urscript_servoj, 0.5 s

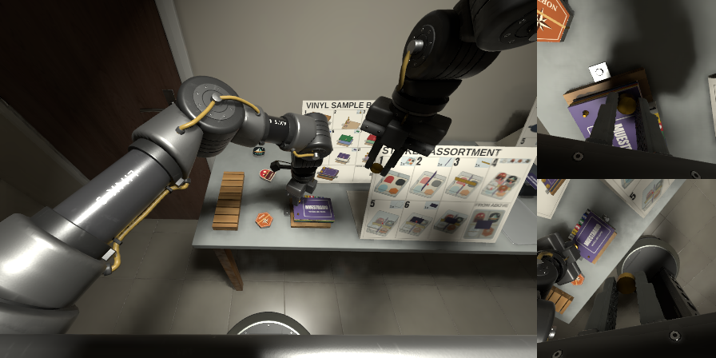R joints 138 33 -114 127 -68 34 -138, 410 -220 327, 0 0 -100, -64 -77 0, 21. L joints 95 -21 -122 63 -61 19 -125, 517 -98 52, 0 0 -100, 84 -54 0, 21. Torso joints 780. Base. Head 0 50. Camera 127 -1 621, 64 0 -77, 0 -100 0
servoj([2.4069, 0.5674, -1.9956, 2.2193, -1.1914, 0.5854, -2.4019]) # right
rq_move(206) # right
servoj([1.6602, -0.3633, -2.1299, 1.0948, -1.0662, 0.3334, -2.1864]) # left
rq_move(207) # left
set_torso([0.780])
set_base([0.000, 0.000, 0.0000])
set_head([0.0017, 0.8723])

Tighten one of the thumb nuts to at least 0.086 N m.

rq_move(255) # right
servoj([1.6609, -0.3627, -2.1298, 1.0954, -1.0673, 0.3338, -2.1862]) # left
rq_move(163) # left
